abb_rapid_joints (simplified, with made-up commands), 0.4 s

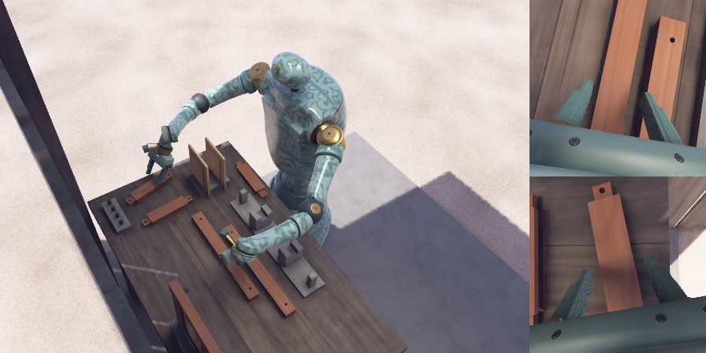R joints 71 27 -54 81 71 -91 56, 683 -176 882, 51 11 -85, 20 -98 0, 66. L joints 79 41 -53 50 132 -114 132, 616 338 891, 0 -51 -86, -100 0 0, 61. Torso joints 257. Base. Camera 1079 1136 2388, -40 -53 -75, -83 56 4
T_ROB_R: MoveAbsJ [70.7,27.5,-53.9,80.9,71.2,-91.0,56.0], v10, fine, tool0;
T_ROB_R: g_MoveTo 66.5;
T_ROB_L: MoveAbsJ [79.0,41.2,-53.3,50.1,132.1,-114.3,132.3], v10, fine, tool0;
T_ROB_L: g_MoveTo 60.8;
Set_torso [257.2];
Set_base [0.0,0.0,0.0];

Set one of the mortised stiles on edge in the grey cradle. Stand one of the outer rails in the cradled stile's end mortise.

T_ROB_R: MoveAbsJ [69.9,22.6,-54.7,70.0,65.9,-82.3,48.9], v150, fine, tool0;
T_ROB_L: MoveAbsJ [74.7,38.5,-53.3,50.8,127.3,-107.7,129.5], v150, fine, tool0;
Set_base [0.0,-0.1,0.0];
